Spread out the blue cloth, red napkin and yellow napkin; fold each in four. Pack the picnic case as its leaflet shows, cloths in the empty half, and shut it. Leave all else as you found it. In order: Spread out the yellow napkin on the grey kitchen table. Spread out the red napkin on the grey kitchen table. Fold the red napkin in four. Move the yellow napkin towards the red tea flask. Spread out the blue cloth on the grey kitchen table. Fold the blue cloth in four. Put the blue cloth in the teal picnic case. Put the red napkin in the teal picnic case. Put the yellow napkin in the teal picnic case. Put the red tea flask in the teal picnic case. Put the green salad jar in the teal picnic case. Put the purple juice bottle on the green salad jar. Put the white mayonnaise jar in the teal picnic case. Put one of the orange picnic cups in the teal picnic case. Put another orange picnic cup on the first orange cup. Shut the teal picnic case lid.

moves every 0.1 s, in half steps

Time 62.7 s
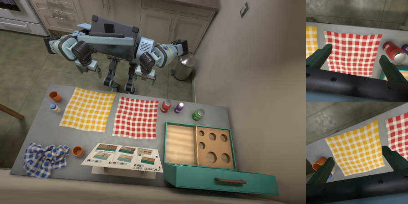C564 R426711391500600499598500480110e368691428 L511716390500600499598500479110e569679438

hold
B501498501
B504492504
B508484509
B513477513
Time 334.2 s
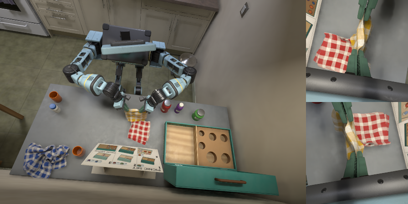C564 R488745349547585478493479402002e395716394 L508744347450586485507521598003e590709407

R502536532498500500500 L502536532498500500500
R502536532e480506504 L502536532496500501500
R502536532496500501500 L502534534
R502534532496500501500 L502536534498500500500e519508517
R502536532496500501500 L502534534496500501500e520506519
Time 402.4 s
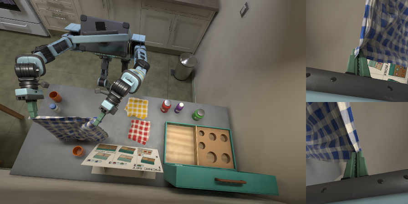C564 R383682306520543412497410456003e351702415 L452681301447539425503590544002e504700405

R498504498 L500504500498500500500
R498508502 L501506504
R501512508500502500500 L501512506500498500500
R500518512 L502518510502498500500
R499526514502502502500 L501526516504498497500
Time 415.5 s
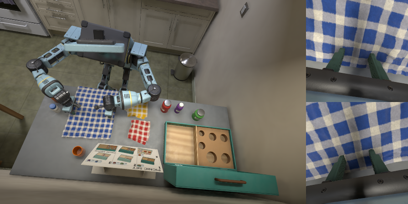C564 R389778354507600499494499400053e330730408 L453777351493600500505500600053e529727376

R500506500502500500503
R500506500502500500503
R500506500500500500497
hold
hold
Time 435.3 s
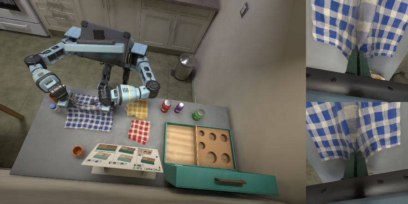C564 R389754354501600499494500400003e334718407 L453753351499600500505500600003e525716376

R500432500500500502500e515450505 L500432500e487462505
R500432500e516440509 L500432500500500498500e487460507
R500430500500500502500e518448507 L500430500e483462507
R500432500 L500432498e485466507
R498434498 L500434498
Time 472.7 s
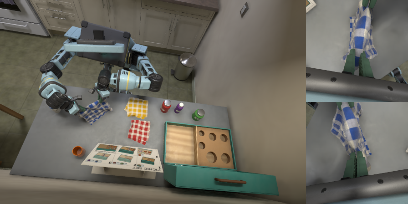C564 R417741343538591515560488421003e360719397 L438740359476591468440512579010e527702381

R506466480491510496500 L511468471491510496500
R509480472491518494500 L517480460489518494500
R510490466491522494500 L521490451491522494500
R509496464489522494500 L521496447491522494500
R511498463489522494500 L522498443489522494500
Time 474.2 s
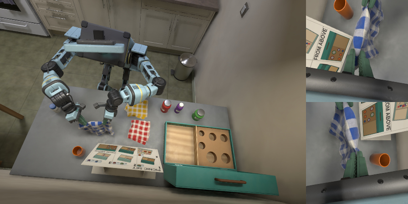C564 R426736316542583464507457410003e363717397 L452734318464583458493543590010e535712380

R512498469490520500500 L515500450490520500500
R509500474492518500500 L513500459490516500500
R508498480492514500500 L511500470492512500500
R506500487494508501500 L506500480496508499500
R502500491496504501500 L504500487498506500500
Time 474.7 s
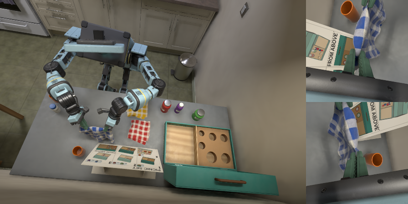C564 R429735310536580452495450413003e367716396 L455734308458580457505549587010e534715379

R499500496
L502500498
hold
hold
hold
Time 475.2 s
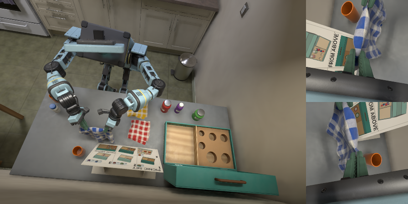C564 R429735309536579451494450414003e367716396 L455734307457580457506550586010e534715379

hold
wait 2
Le501484504
Le504466511
Le502462512
Le500466510
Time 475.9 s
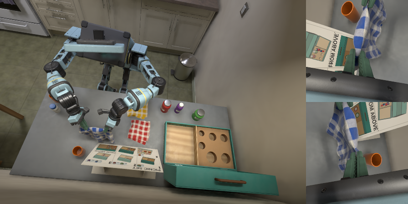C564 R429735309536579451494450414003e367716396 L455734307457580457506550586010e534710381

Le500466512
Le498468511
hold
hold
hold
hold
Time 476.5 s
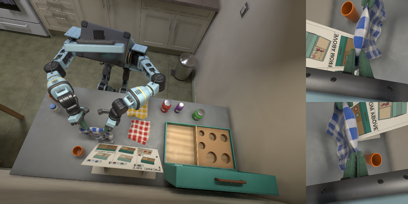C564 R429735309536580451494450414003e367716396 L455734307457580457506550586010e534704383

hold
R500502502 L502504502
R501506504 L501508506
R500514508 L502514510
R498520513500502500500 L502518512
R501528518 L501526518
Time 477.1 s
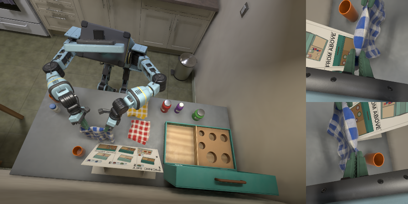C564 R429738311536579451494450414003e364717396 L455737309457579457506550586010e536705383

R502532520 L502532522
R501534524 L503536526
R501534526502500500500 L503534528502500500500
R502536530504500499500 L502534530504500499500
R502534532506500501500 L502534532504500499500
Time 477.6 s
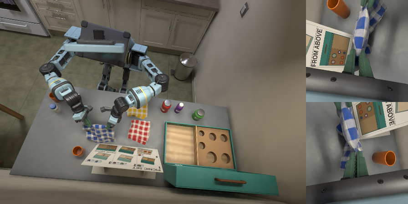C564 R429747318536580452493451413003e357722397 L456746316458580458506549587010e541708385

R502534532506500501500 L502534532506500499500
R502532532 L504532534506500499500
R502532532504500499500e477506506 L504532534506500499500
R502532534506500499500e479508506 L502532534506500499500
R502532534506500499500 L502532534506500499500
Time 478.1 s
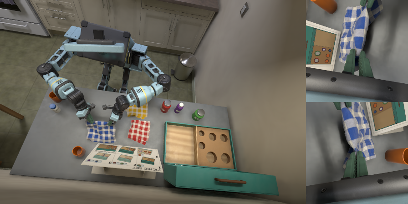C564 R430756327536582455493455411003e351725398 L456755325458582462506545589010e545711387

R500534535506500501500 L502532534506500501500
R500530535506500501500 L503530536e514502510
R503526536506500499500 L503528538504500499500
R503524538504500499500 L503524538504500499500
R502524540504500499500 L504524540506500499500
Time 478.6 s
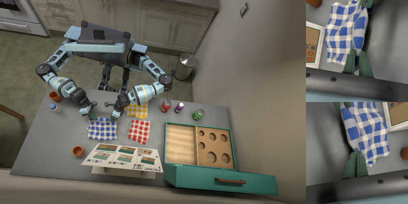C564 R431764336536584459493459409003e346729400 L457763334458584465506541591010e549712389

R502524540504500499500 L504522540
R502524540504500501500 L502522540504500499500
R504524540504500501500 L502524540506500499500
R504524540506500499500 L504524540
R503522538 L504522540504500501500
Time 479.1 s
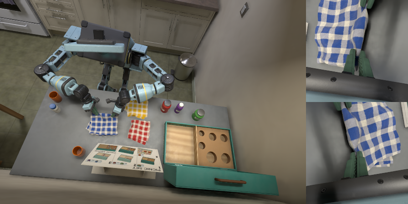C564 R432770347537585463493462408003e342732401 L458769345459585468506538592010e552714391

R503520536504500499500 L503520538504500501500e510502508
R502516530504500501500 L502516532504502499500
R501514524 L501512524504502499500
R501510518502500500500 L501510518504500499500
R500506512502498500500 L502506512
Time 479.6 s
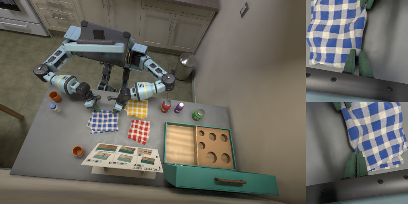C564 R432774355537586465493465407003e340734402 L458773353459586471507535594010e554715392

hold
R500502502502500500500
hold
R500500500
R500500500500500500512
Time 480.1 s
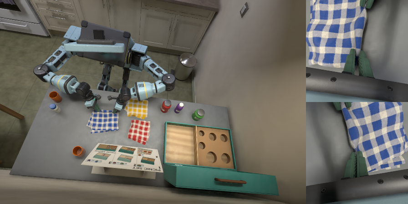C564 R432775355537586466493466406003e340735402 L459774353459586471507534594010e554715392

hold
R501500504500500500513
R501498508506500501500
R500496512512500500506
R501494514516500499500
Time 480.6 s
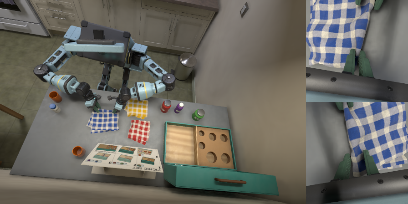C564 R432774357537588470493470405030e341734402 L459774353459586471507534594010e554715392

R501492518518500499506
R500484520518500499500
R495476519518500499504
R490464512516500499500
R485458507514500499500e498474500
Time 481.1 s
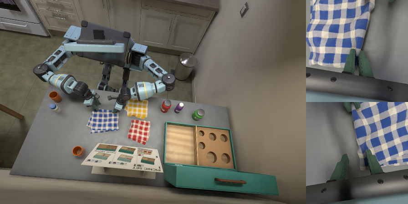C564 R431769362538591484493486401040e341732402 L459773353459586471507534594010e554715392

R488468500508504499500
R491486494504510499500
R488492488502516502500
R482488481501524504500
R477486478501530504500
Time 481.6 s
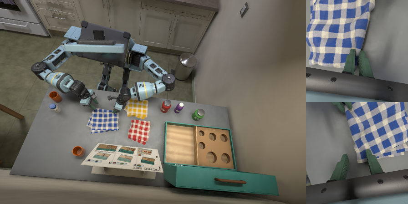C564 R428764359536592484481490402040e340728402 L459773353459586471507534594010e554716392

R477484476501532504500
R475484474499532504500
R477484476499532504500
R477484476501532504500
R477484476501532504500
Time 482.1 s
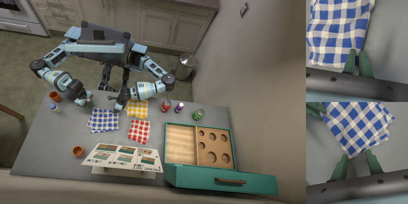C564 R421759353526593475454489412040e340723403 L459773353459586471507534594010e554716392

R481486473501532504500
R486490470501530504500
R494494467500532500500
R502494465499532496500
R507496462501532496500
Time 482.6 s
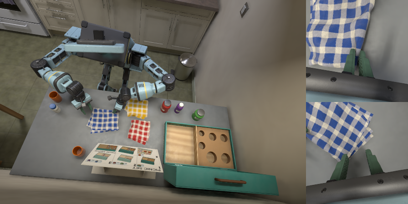C564 R418757345517594469430490429040e344720401 L459774353459586471507534594010e554716392

R509498460501532496500
R511502461499532494500
R511502461499530494500
R511500459499530494500
R513500459499532496500
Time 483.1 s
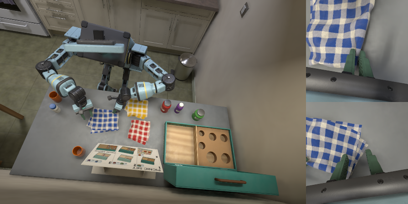C564 R421757334512593465412494452040e353719398 L459773353459586471507534594010e554716392

R517504460499532496500
R521510461499530494500
R525514461499526494500
R529518458499524496500
R533520459497522496500
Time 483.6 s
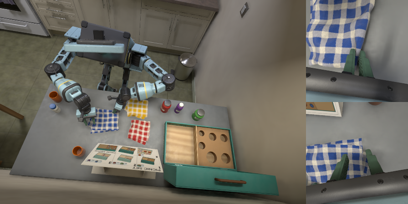C564 R427759323507593463403498477040e368720395 L459773353459586471507534594010e554716392

R534520465497520496500
R526514475498514498500
R515508483498510498500
R507504493
R502502498
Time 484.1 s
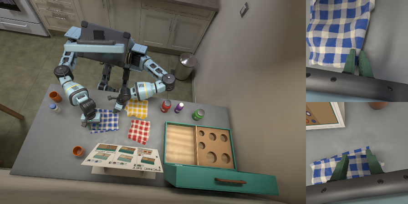C564 R433763317504592461401500489040e379722395 L459773353459586471507534594010e554716392

hold
hold
R500510502
R500522502
R498532502500502500500
R498534502500504500500
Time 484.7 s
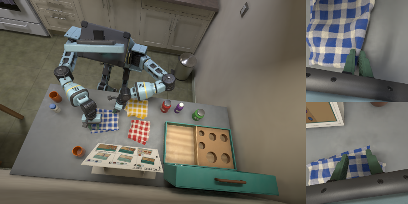C564 R433767317504592461401500490040e378724395 L459774353459586471507534594010e554716392

R499536504
R501538504500502500500
R498534502
R498526502500502500500
R500514502
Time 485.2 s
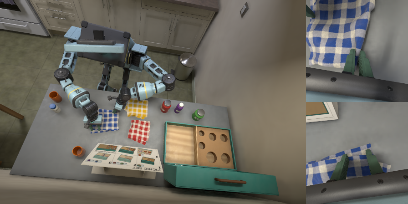C564 R432776318503592461400500492040e376729394 L459774353459586471507534594010e554716392

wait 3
R500504500
hold
R500504500
hold
hold
R502504500502500502494
R506504501502500502490
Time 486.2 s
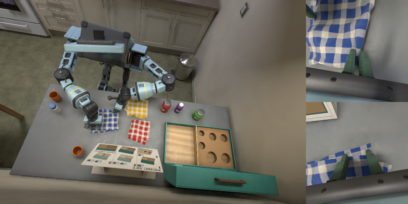C564 R433776318503592461400500492035e377729394 L459773353459586471507534594010e554716392

R508504500
R506504501500500500492
R506504501
R506504501500500500494
R508504500
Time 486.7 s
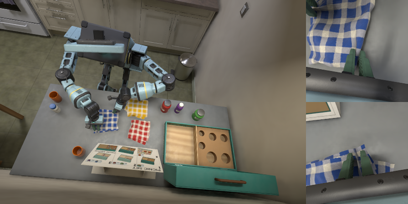C564 R435776318503592461400500492016e378729394 L459773353459586471507534594010e554716392

R508504500500500500492
R508504500500500500492
R508504500
R508504500
R508504500
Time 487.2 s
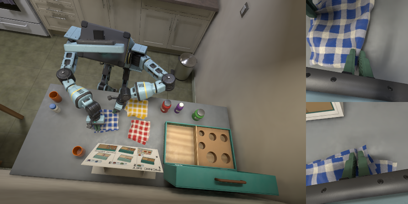C564 R436776318503592461400500492007e380729394 L459773353459586471507534594010e554716392

hold
hold
hold
R503500504500500500495
R503494507
R502484512500502500500
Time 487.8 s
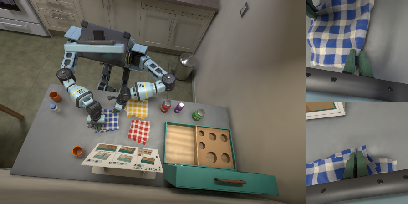C564 R437776319503592461400500492004e380729394 L459774353459586471507534594010e554716392

R501474514
R501472518500502500500e488476502
R500474520500504500500
R498476523
R496478523502504500500
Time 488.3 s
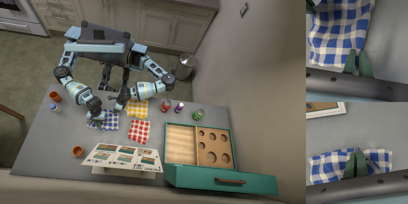C564 R437769324502592460400500495004e376724395 L459773353459586471507534594010e554716392

R496478523
R499478525500502500500
R498484521500502500500
R498488513500502500500
hold
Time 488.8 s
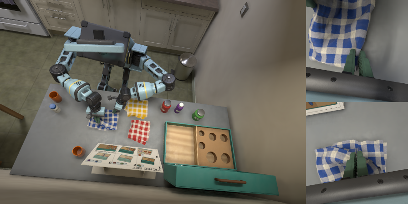C564 R437764330501592461400500497004e373720395 L459773353459586471507534594010e554716392

R500498502
hold
hold
R495502497500502500500
R489504494500504500500
R482508491500506500500
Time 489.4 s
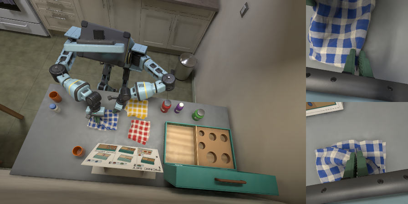C564 R436764329501592461400500499004e372720395 L459773353459586471507534594010e554716392

R477510488500508500500
R475512486500510500500
R475514486500510500500
R481516483500508500500
R486518482500508500500
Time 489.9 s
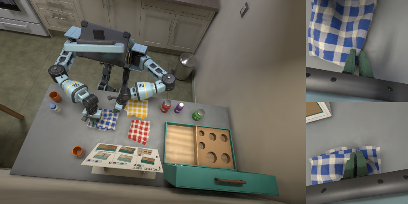C564 R429768326498592461400500507004e370722395 L459773353459586471507534594010e554716392

R492520481500508500500
R494522481500508500500
R497522484500508500500
R498524490
R501520496
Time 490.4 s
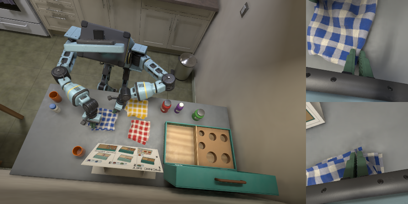C564 R428774321495592461401500513004e374726394 L459773353459586471507534594010e554716392

R502514500
hold
R500502500
hold
hold
R496500501500500500510
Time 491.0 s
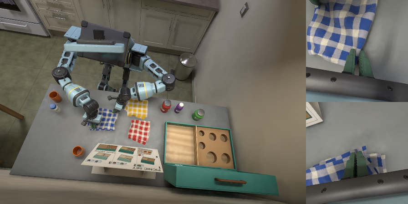C564 R428775321495592461401500513004e374727394 L459773353459586471507534594010e554716392

R492500501500500500517
R492500501
R492500501500502500507
R492500501
R492500500500500502507
